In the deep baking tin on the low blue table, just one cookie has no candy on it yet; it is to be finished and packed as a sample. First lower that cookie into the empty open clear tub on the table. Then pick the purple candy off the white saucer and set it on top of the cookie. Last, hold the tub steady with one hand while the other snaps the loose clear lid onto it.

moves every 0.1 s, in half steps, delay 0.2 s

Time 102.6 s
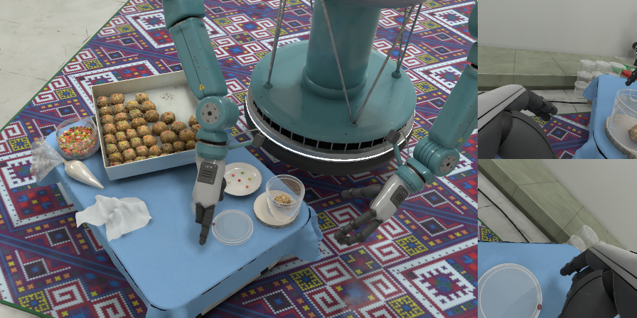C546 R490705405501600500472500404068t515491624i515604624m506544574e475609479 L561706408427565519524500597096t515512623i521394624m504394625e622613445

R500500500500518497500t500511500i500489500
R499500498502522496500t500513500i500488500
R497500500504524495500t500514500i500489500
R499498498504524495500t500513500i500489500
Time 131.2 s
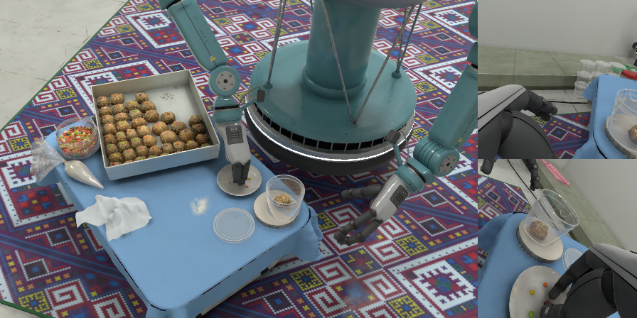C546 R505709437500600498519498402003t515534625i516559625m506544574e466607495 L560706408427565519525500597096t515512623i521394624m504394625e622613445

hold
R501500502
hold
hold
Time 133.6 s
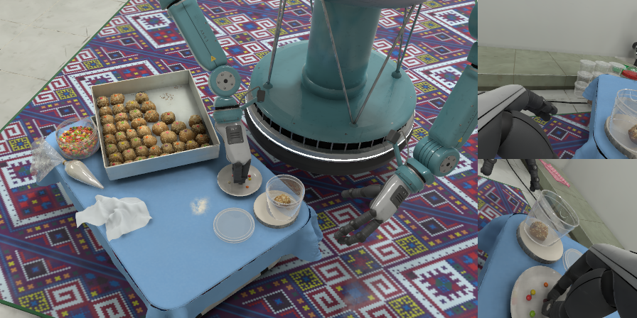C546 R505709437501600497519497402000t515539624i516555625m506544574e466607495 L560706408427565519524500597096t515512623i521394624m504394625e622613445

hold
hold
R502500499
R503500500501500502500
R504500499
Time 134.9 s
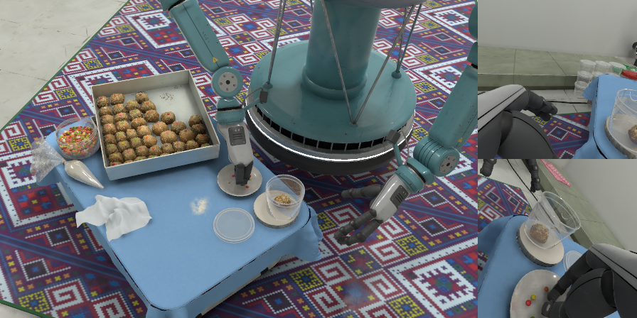C546 R506709436500600498519498402000t515538624i516555625m506544574e467607494 L560706408427565519525500597096t515512623i521394624m504394625e622613445

R494484499
R493482500
R492480503
R494486502
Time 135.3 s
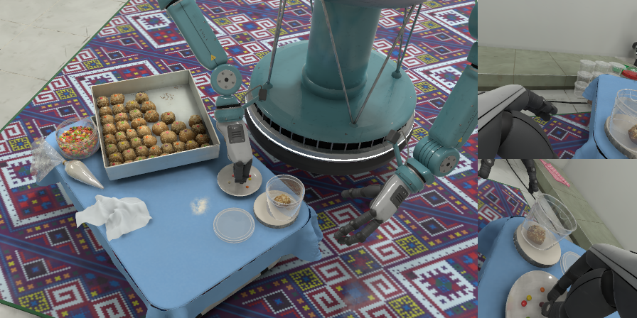C546 R505707435500600498519498402000t515538624i516555625m506544574e464606495 L560706408427565519524500597096t515512623i521394624m504394625e622613445

hold
hold
hold
R504504499500490500500t500497500i499503500
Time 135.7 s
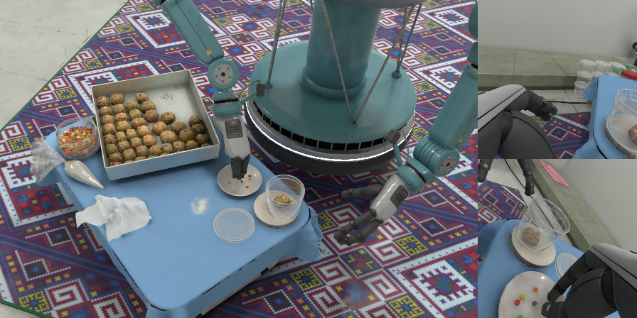C546 R504704436500600498519498402000t515538624i516555625m506544574e462605495 L560706408427565519524500597096t515512623i521394624m504394625e622613445

R507510500503478500500
R508514497503470500500t500498500
R510516497503470500500
R507518500503480500500
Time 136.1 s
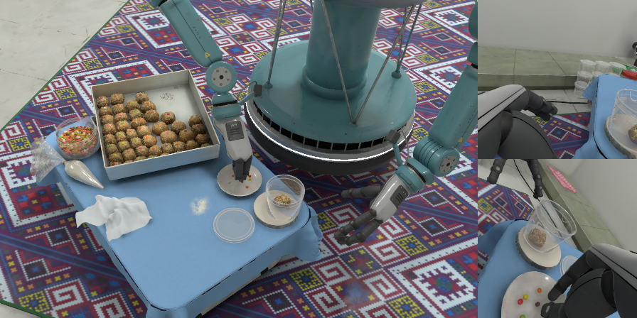C546 R506706435500600499532499405000t515535624i516558625m506544574e461605492 L560706408427565519525500597096t515512623i521394624m504394625e622613445

R503516500
R502510499
R500504497
R499500496
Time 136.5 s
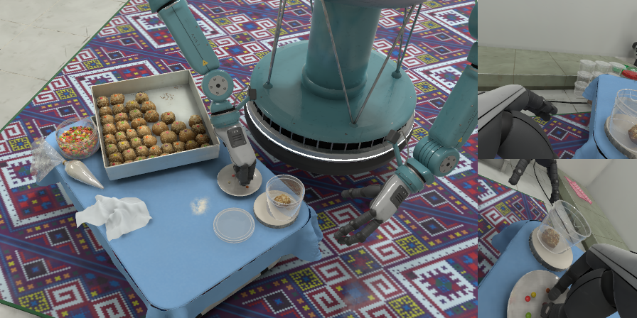C546 R507709435500600500540500408000t515535624i516558625m506544574e463606489 L560706408427565519524500597096t515512623i521394624m504394625e622613445

R502500496
R504500495
R502500496
R502500496
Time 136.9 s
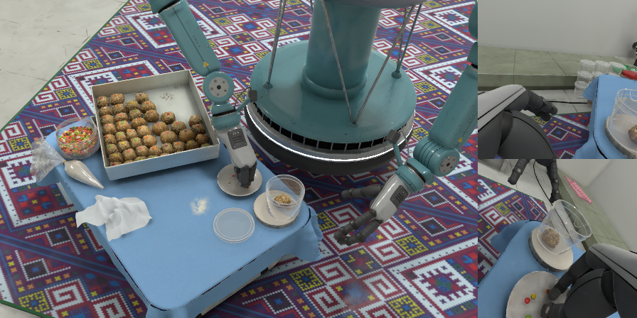C546 R507709435500600500540500408000t515535624i516558625m506544574e463606488 L561706408427565519525500597096t515512623i521394624m504394625e622613445

R502500496
hold
R502500499
R501498502
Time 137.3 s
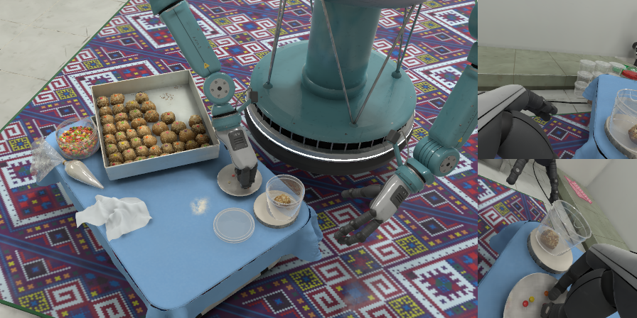C546 R507709434500600500540500408000t515535624i516558625m506544574e463606487 L561706408427565519525500597096t515512623i521394624m504394625e622613445

R500494500
R497488500
R496484498
R492480499
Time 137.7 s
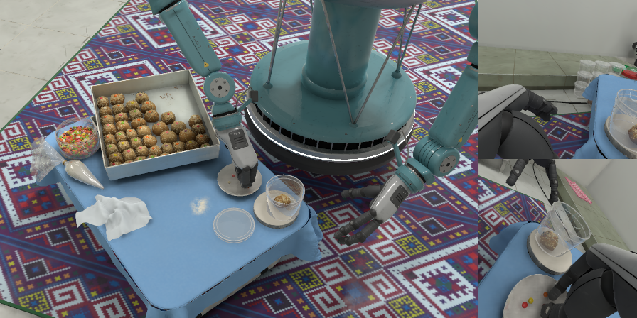C546 R507708434500600500540500408000t515535624i516558625m506544574e462605487 L560706408427565519524500597096t515512623i521394624m504394625e622613445

R490480500
R492488503
hold
hold
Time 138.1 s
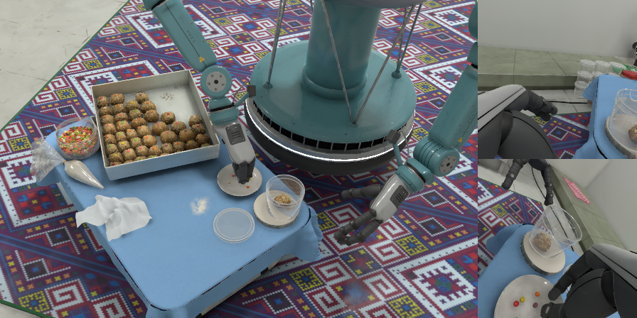C546 R506704434500600500540500408000t515535624i516558625m506544574e458603487 L561706408427565519524500597096t515512623i521394624m504394625e622613445

hold
Rt500499500i499503501
Rt500489502i499514503
Rt499472503i498531503
Rt500461501i498541499
Rt501462497i501534496
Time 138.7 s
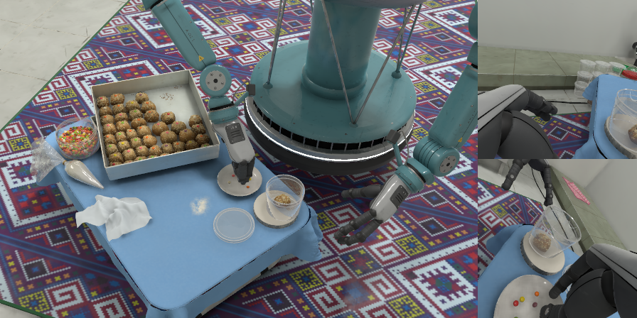C546 R506704434500600500540500408017t515526626i515571628m506544574e458603487 L560706408427565519524500597096t515512623i521394624m504394625e622613445

hold
hold
hold
hold
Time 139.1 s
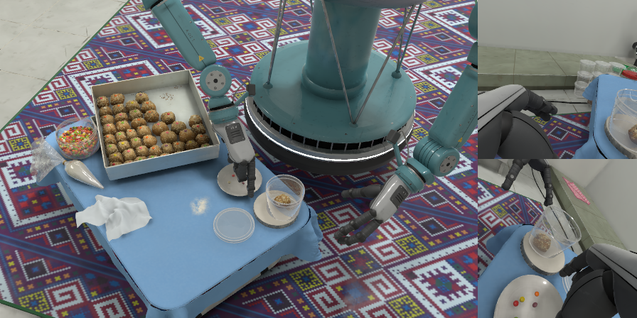C546 R506704434500600500540500408070t515489623i515605624m506544574e458603487 L561706408427565519524500597096t515512623i521394624m504394625e622613445

R500500500500508500500t500509501i500495501
R500500500500518500500t500515501i500489501e509504509
R501500502500528500500t500515499i500489501
R503500500500532500500t500511494i500487495
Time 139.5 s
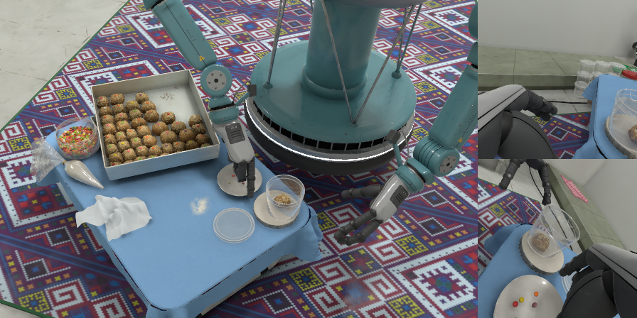C546 R506704434500600500534500406061t516496624i516599625m506544574e459603488 L561706408427565519524500597096t515512623i521394624m504394625e622613445

R503500500501536502500t499510488i499487488
R501500502500536503500t500511484i500487483
R501500502500536503500t501511488i501490487
R503500500500536500500t501513492i501490493
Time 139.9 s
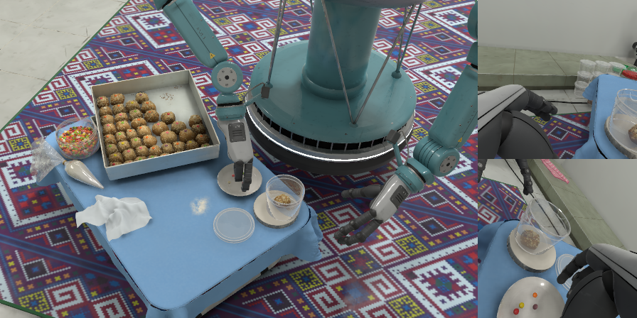C546 R506704434499600501510501400036t515511614i515581615m506544574e464606493 L560706408427565519525500597096t515512623i521394624m504394625e622613445

R503500500500536500500t501511497i501490498e524512509
R501502502500534503500t501510499i501489500
R503500500500534503500t501508500i501488500
R501500502501536502500i501495500
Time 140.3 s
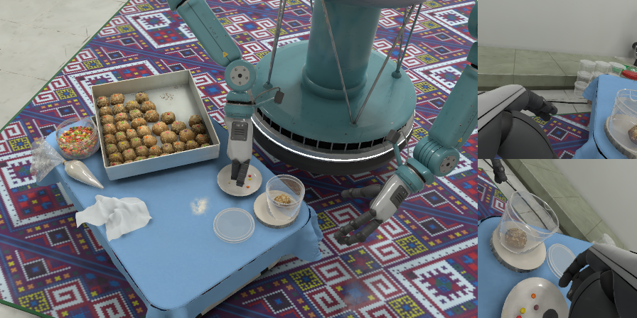C546 R506704434499600501484500401017t517525606i517569608m506544574e470609496 L560706408427565519525500597096t515512623i521394624m504394625e622613445

R501500502500536500500i501494500
R501502502500536500500t500505500
R502500499500534503500t500499498i501494497m500500499
R503500500500534503500t500498500i500498500m500500501
